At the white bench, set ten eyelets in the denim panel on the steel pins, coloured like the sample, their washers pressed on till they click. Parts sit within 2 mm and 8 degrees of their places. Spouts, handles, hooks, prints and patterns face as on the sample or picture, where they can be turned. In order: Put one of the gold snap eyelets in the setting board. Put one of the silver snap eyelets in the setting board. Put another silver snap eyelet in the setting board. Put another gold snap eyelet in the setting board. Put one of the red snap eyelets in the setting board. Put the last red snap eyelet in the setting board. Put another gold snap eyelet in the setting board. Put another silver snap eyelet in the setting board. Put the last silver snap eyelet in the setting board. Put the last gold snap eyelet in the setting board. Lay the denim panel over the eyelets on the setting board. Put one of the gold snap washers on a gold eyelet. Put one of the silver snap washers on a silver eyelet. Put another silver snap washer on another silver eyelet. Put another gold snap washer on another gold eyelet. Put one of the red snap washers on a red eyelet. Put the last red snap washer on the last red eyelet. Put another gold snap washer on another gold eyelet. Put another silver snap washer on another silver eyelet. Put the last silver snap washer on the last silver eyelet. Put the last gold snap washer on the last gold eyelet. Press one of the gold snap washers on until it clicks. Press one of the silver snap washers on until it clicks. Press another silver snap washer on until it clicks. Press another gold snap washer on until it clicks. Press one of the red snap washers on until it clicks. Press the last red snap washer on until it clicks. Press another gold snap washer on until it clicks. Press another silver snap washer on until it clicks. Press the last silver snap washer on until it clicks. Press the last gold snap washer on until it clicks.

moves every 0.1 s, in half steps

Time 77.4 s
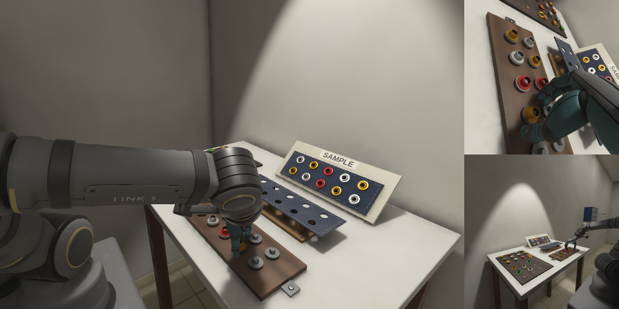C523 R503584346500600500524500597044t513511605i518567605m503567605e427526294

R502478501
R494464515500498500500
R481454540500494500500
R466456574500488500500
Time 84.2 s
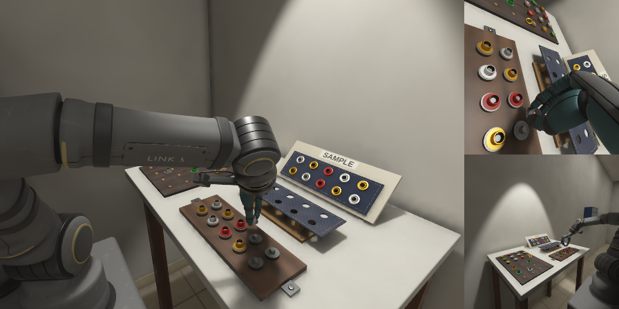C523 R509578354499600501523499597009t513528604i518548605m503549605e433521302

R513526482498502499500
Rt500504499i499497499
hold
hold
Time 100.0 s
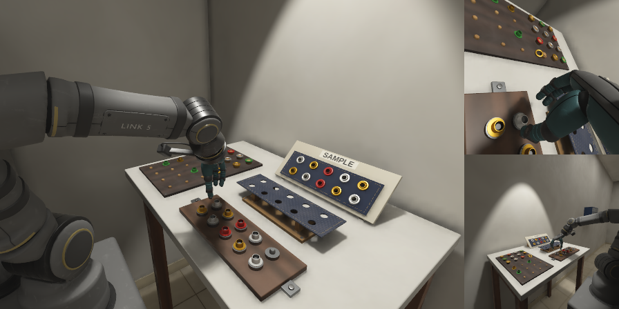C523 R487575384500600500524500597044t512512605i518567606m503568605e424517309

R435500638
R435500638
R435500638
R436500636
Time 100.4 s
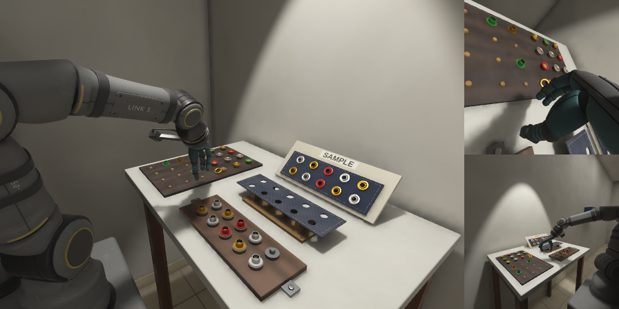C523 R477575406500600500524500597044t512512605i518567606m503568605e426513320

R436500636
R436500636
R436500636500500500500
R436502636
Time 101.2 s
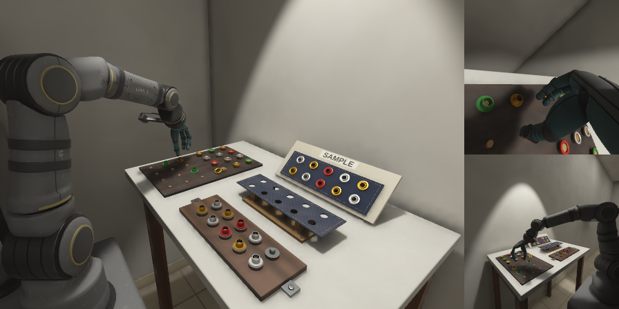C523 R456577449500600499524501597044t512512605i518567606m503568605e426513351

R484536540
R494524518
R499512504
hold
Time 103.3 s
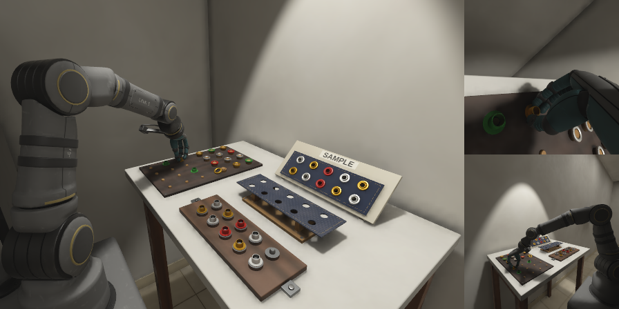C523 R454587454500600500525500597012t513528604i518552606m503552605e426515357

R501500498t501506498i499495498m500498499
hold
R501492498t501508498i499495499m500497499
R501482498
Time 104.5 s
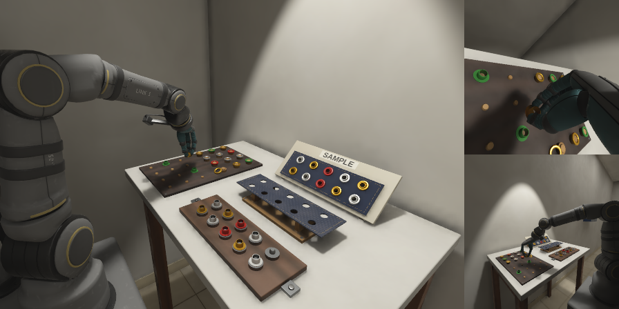C523 R465575434500600501525499597009t513529604i517551606m503550605e427511339

R573500371t500506498i500493498m500499500e502500415
R573500371
R572502372
R572500372
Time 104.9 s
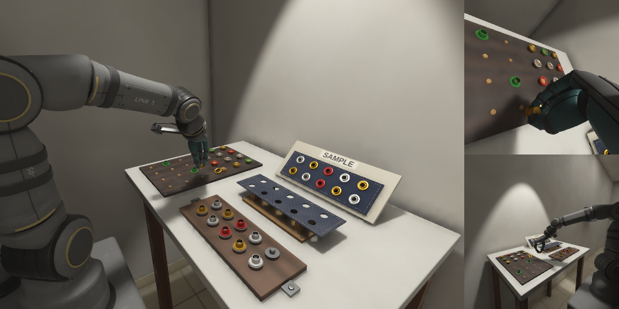C523 R477575413500600501525499597009t512529604i518550606m503550605e427512326

R575500372
R573500371
R573500371
R572500372
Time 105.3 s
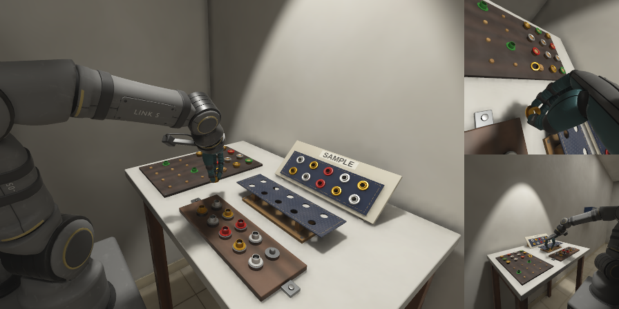C523 R489575392500600501525499597009t512529604i518550606m503550605e426514317

R574500373e505510472
R574500373
R572502372
R573502371
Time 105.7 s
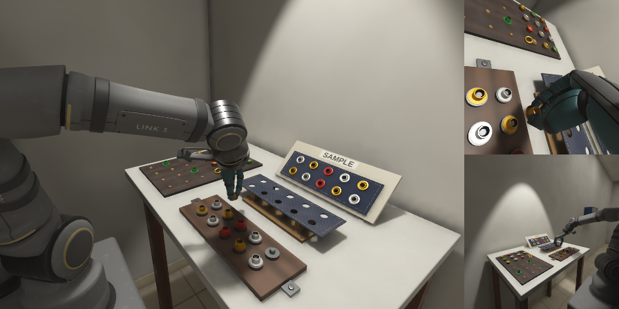C523 R500575372500600501525499597009t512529604i518550606m503550605e427515313

R572502372
R574502373t502506498
R569510384498500499500
R559518397
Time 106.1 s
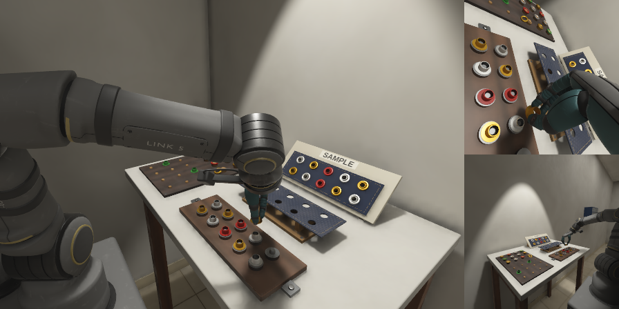C523 R512575351500600501525499597009t512529604i518550606m503550605e433516312

R543530427
R526534457
R510528483
R504516495
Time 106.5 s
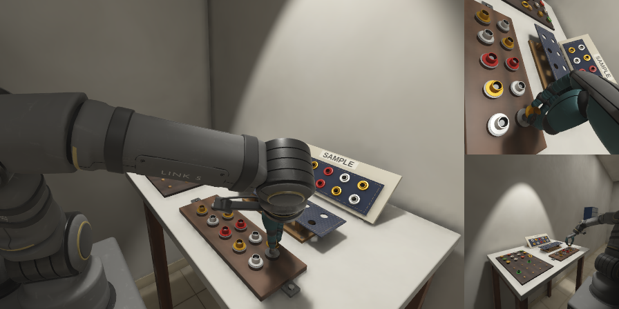C523 R517580342500600501525499597009t512529604i518550606m503550605e438520306

hold
hold
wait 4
R500500503
hold
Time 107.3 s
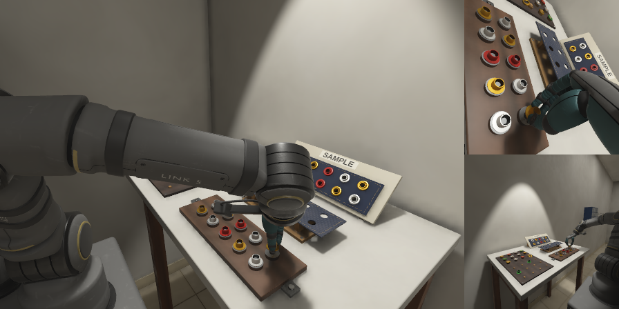C523 R517581342500600500525500597009t512529604i518550606m503550605e438520306

hold
R502502501
R502506501
R502510501
R502512501
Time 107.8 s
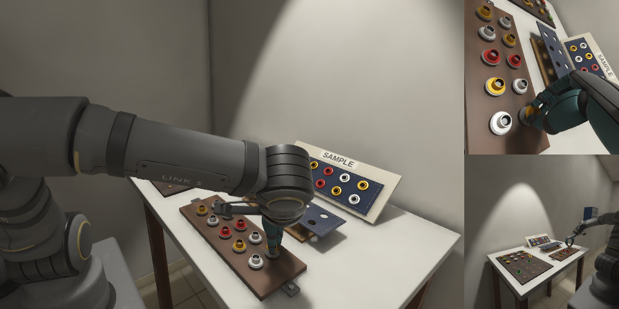C523 R517582342500600501525500597009t512529604i518550606m503550605e438520306

R500514500
R500514500
R500512500
hold
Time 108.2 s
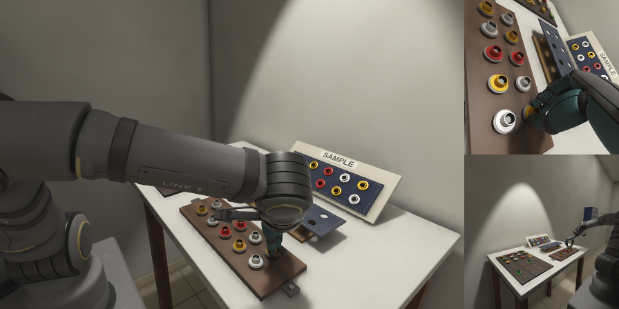C523 R517584342500600500525499597009t512529604i518550606m503549605e438520305

hold
hold
Rt501503499i500497499
Rt500501500i499500500
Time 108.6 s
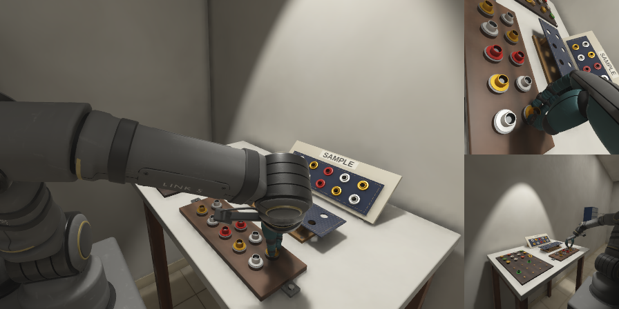C523 R517584342500600501525499597009t512528604i518550605m503549605e438520305

Rt500499500i500501500m500501500
Rt500499500i500502500m500502500
Rt500498500i500503500m500504500
Rt500497500i500503500m500504501
Rt500491500i500510500m500512501
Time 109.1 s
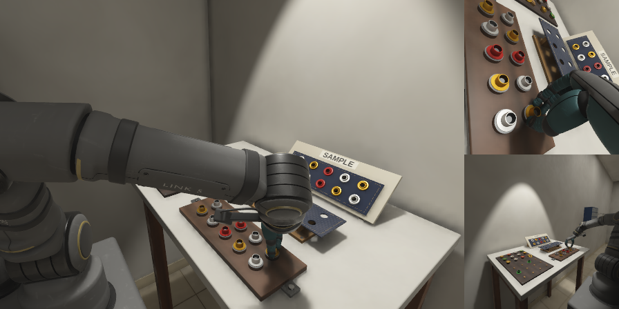C523 R517584342500600501525499597016t512525604i518554606m503551604e438520305

Rt501486500i500514500m500519501
Rt501483500i500517500m500524500
Rt500482500i500517500m500518500
Rt500481500i500517500m500515500
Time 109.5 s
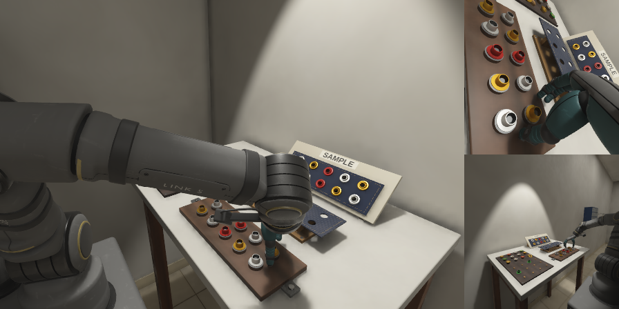C523 R517585342500600500525500597058t513505605i518574606m503576605e438520305

Rt500481499i500517499m500514501
Ri500512498m500511500
hold
hold
hold
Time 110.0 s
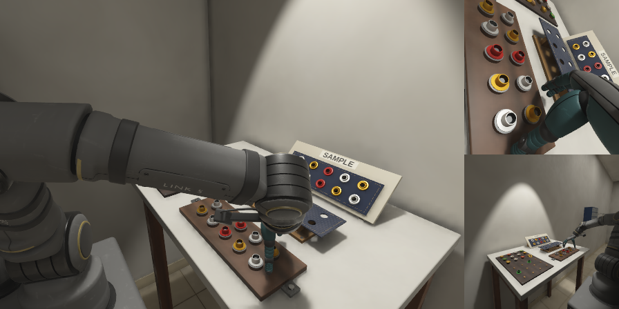C523 R517584342500600500525500597081t513489603i518589604m503589605e438520305

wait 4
R502492501
R502480501
R503466512500508500500
R509456531500522500500
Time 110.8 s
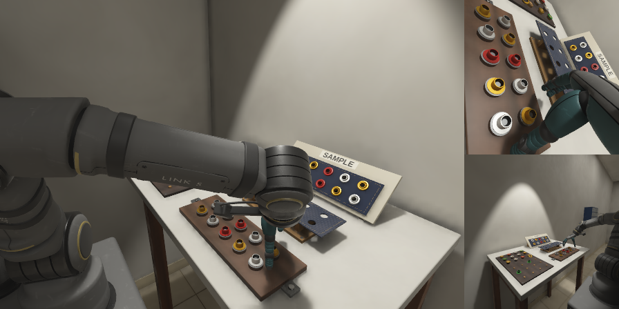C523 R518581343500600500527499596081t513489603i518589604m503589605e438520306

R517458554500534500500
R525466572500542500500
R529478583501544498500
R529488590501546498500
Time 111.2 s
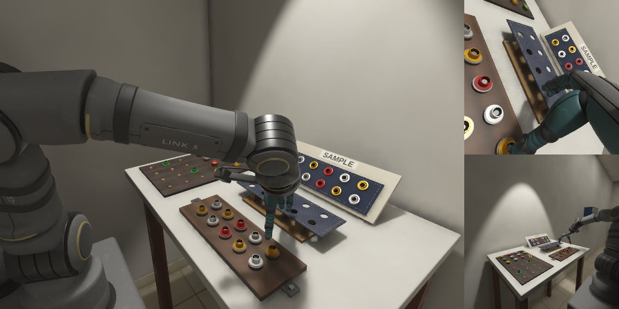C523 R521576354500600500548500588081t513489603i518589604m503589605e436516315

R529494590501546498500
R531498591501546498500
R531500591501546498500
R531502591501546498500
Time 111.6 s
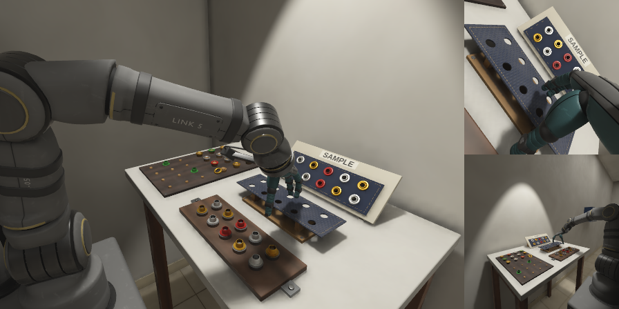C523 R526576368501600500569499573081t513489603i518589604m503589605e436513326

R528502584502540497500
R525502575502532497500
R519504553502522497500
R511502533
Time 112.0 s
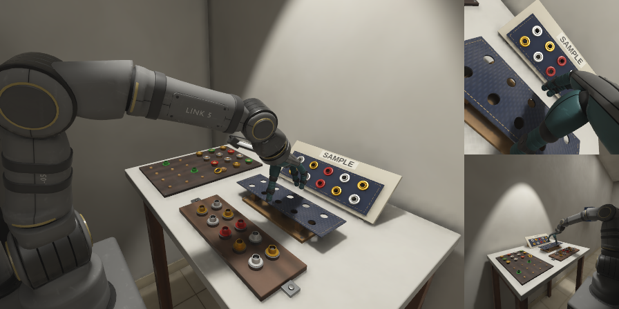C523 R529576380502600501580498560081t513489603i518589604m503589605e439513330

R505502514
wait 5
R501500498
hold
hold
R501500498
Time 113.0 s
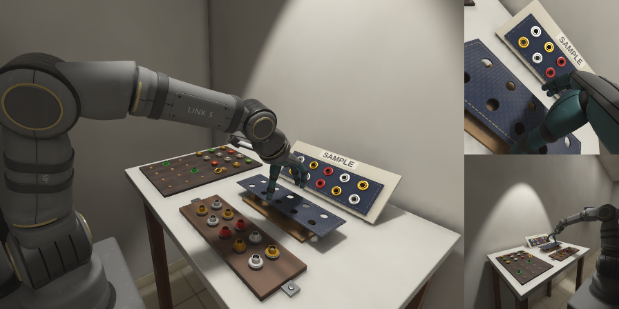C523 R530576380502600501581497559081t513489603i518589604m503589605e440514330

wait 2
Rm500499500
Ri498500500m500483499
Ri496500500m501463488
Ri496500500m502454468
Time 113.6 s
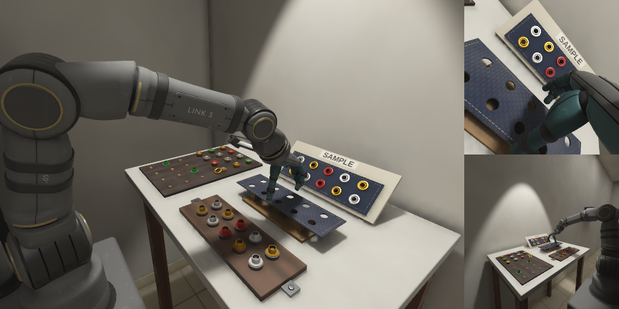C523 R530576380502600501581497559074t513489603i515590604m504561599e440514330

Rm502465463
Rm501484473
Ri499500500
Rm500499494
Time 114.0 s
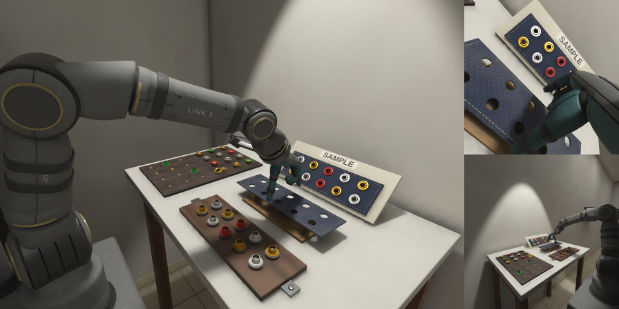C523 R530576380502600501581497559061t513489603i513589604m505536566e440514330

Rm500500496
R500506500
R500516500
R500524500
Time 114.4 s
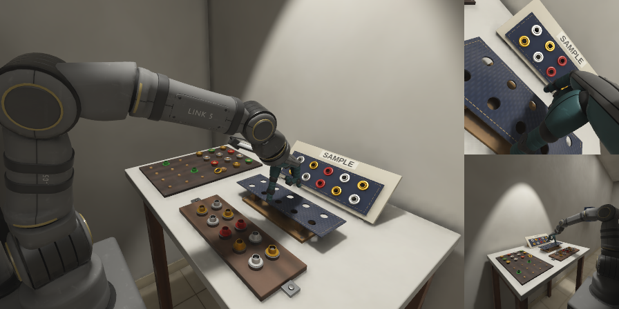C523 R530578380502600501581497559061t513490603i513589604m505537563e440514330

R500530500502502501500
R503528500
R503524500
R503516500
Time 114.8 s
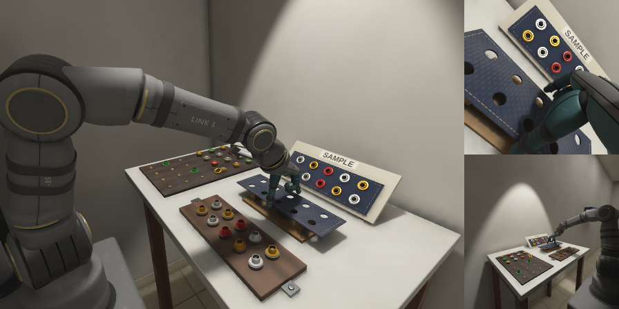C523 R530582380502600502581497558061t513490603i513589604m505537563e442514329

R500508500
hold
R500500500
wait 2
Rt500508501i500497501
Rt500508500i500495501
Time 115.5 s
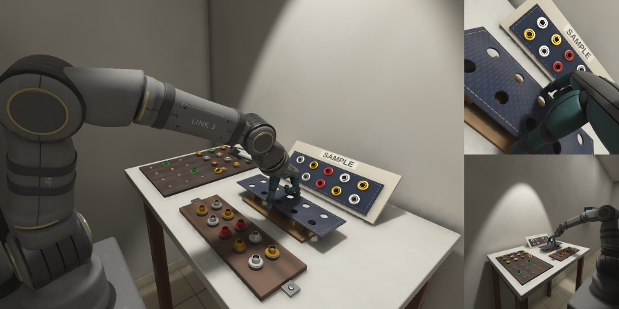C523 R530583380502600502581497558058t513493604i513588604m505537563e442514329

Rt500506500i500499500
Rt500505501i500496501m500500499
Rt500505502i500495502m500500497
Rt500506502i500490503
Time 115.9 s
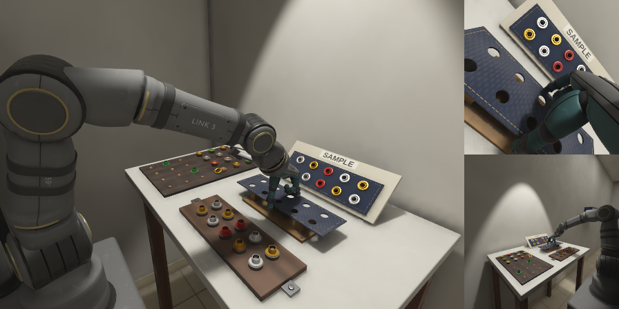C523 R530583380502600502581497558056t513495604i513589604m505537561e442514329

Rt500509499m500500497
Ri500491502m501500497
hold
R500492500
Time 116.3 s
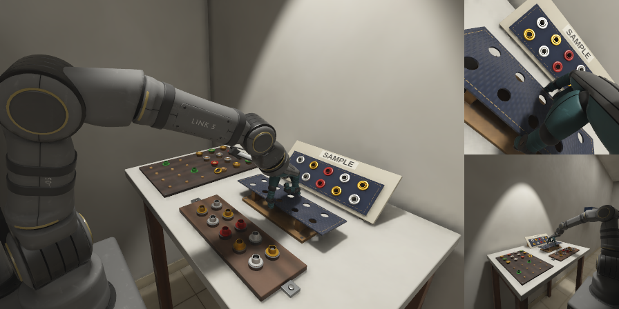C523 R530583380502600502581497558053t513498603i513589604m506537558e442514329

R500482500
R495468494
R484462488
R464464474499500502500
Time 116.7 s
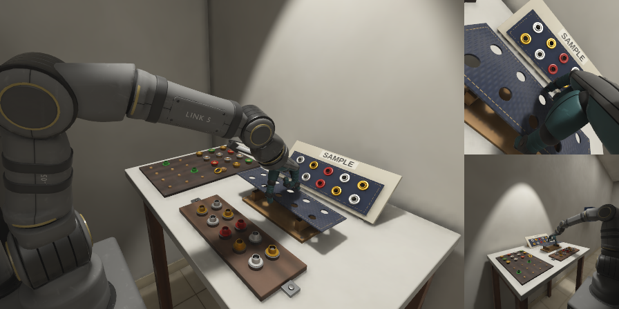C523 R528578379502600502581497558053t513498603i513589604m506537557e439513330

R445476460e402486609
R430490450
R423492447
R418488443
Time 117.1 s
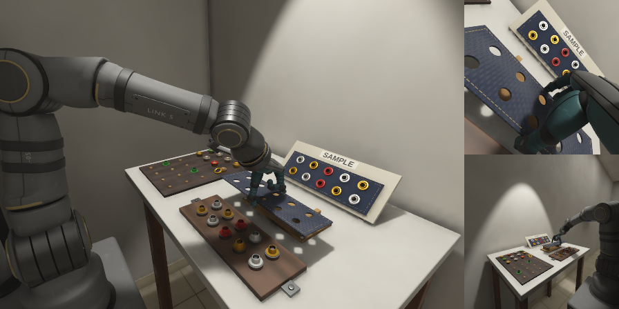C523 R517576371501600501582499558053t513498603i513589604m506537557e423512347

R416490439
R417498440e421534569
R421506446e435538569
R436516456e456538564
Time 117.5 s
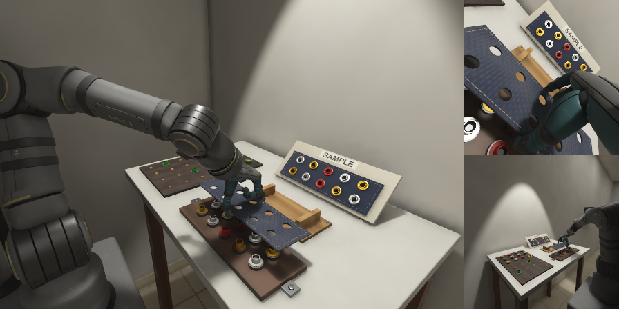C523 R504576362502600501582498558053t513498603i513589604m506537557e409517359

R453526466e475530551
R472530480e493520534
R488528489e502512524
hold
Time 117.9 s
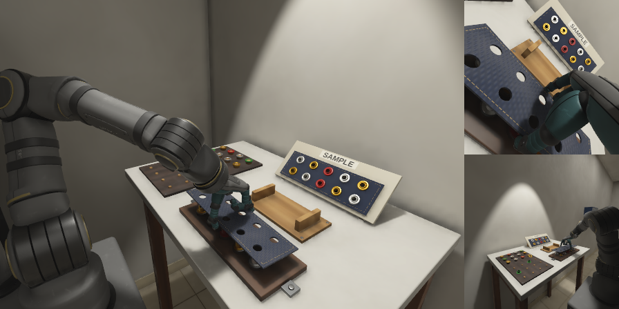C523 R499580358502600501582498558053t513498603i513589604m506537557e406521366

hold
hold
hold
hold
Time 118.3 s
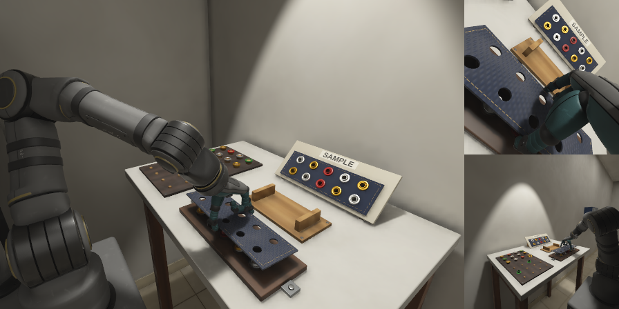C523 R499581358501600501582498558053t513498603i513589604m506537557e407521367

hold
R502500501
hold
hold
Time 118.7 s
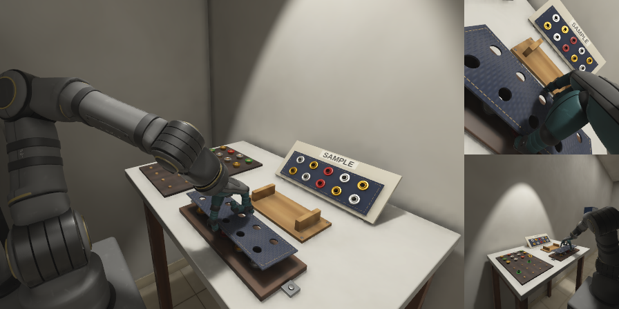C523 R499581359501600501582498558053t513498603i513589604m506537557e407521367

R501506498506498492500e497504508
R499512494509498487500t498506500i500492503m500500499e495510514
R499514494509498487500e497512518
R500514497506500492500e502510518
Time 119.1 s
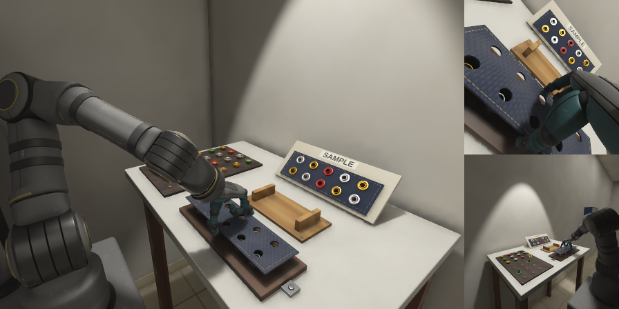C523 R499583358507600505581491558052t512499602i513589604m506537557e407523368

R500514500e506508516
R501512498t501505500e508506516
R501514498
R501512498
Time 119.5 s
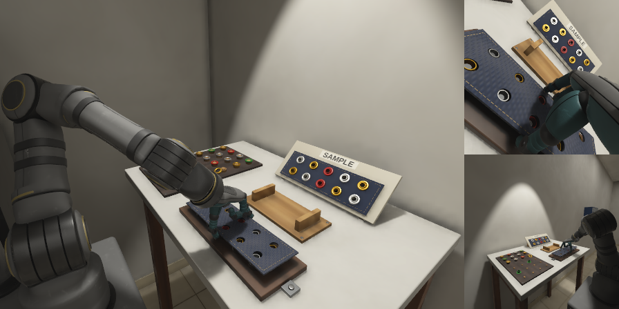C523 R499585358508599506581490558052t512499602i513589604m506537557e408524371

R503514500
R503512500
R502510501
hold
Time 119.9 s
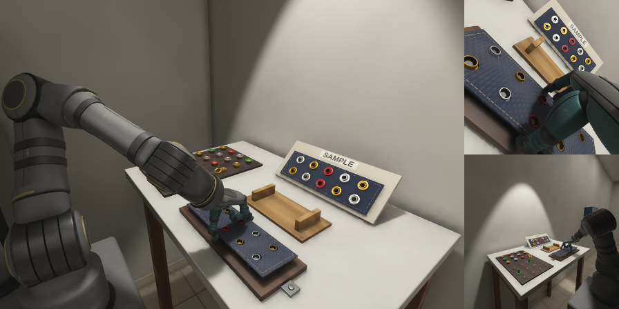C523 R499586358508600506581490558052t513499602i513589604m506537557e408523371

hold
hold
R500506500504500495500
R498506499506500492500
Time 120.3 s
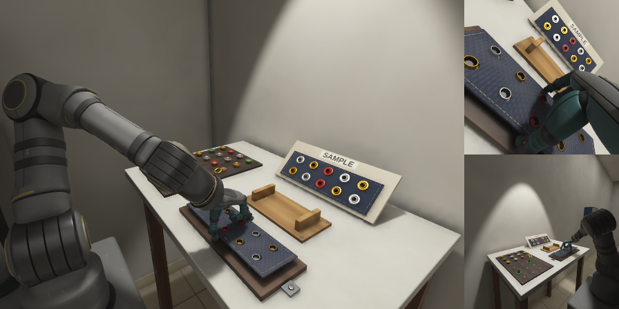C523 R499586358508599506581490558051t513499602i513589604m506537557e408524371

R498510499507500490500
R500514500
R500516500
hold
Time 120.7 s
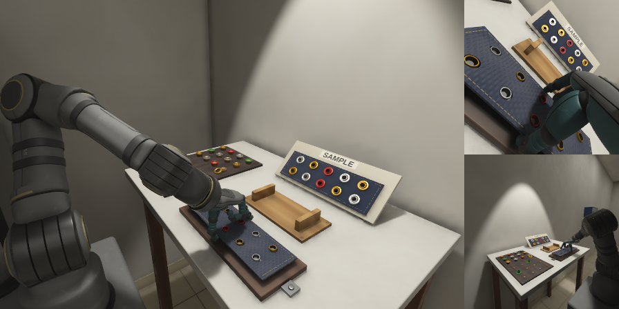C523 R499586358511599508581487558051t513500602i513589604m506537557e407524371

hold
hold
Ri500494502
hold
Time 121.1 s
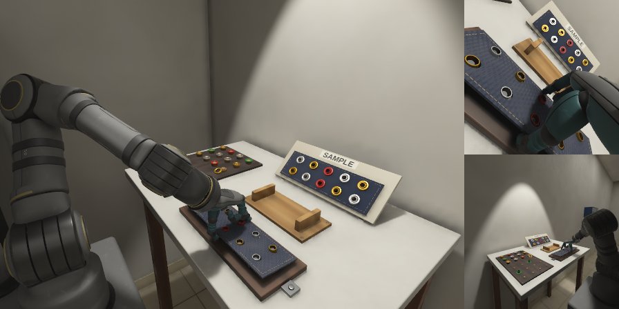C523 R499586358510599508581487558048t513501602i513585605m506537557e407524371

hold
Rt500503500
R503518502
hold
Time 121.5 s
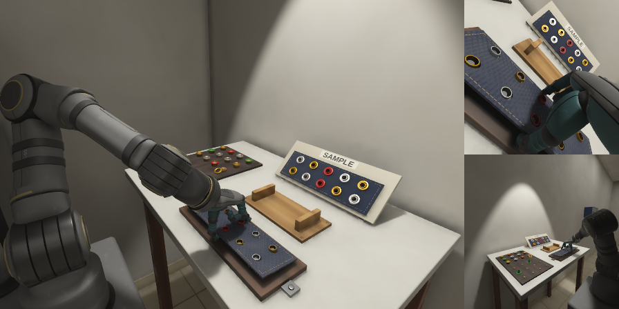C523 R499586358511599508581487558047t513501602i513584605m506537557e407524371

hold
hold
hold
hold
